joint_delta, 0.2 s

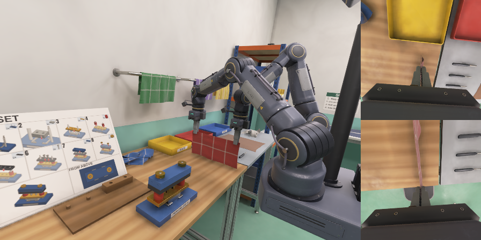R joints -33 28 1 119 -25 48 53, 335 -44 139, 0 -2 -100, 2 -100 2, 2. L joints -31 61 -10 58 -8 70 31, 568 -40 139, -1 -2 -100, 2 -100 2, 2. Torso joints 513. Base. Camera 45 832 406, 58 -79 -20, -79 -60 9

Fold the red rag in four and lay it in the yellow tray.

R475540494482489502532499 L520487507535504464479498 B500500500
